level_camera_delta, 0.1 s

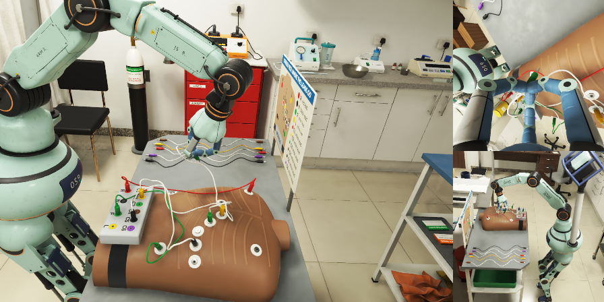R -63 424 701, -36 91 20, 45 36 -82, 1, tips 0 -9 133, 7 2 131, -6 6 134. Base. Camera 631, 3 50 86, 100 -6 0

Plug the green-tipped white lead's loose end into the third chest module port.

R476489478494518517499t500508494i492496494m512491490 B500500500
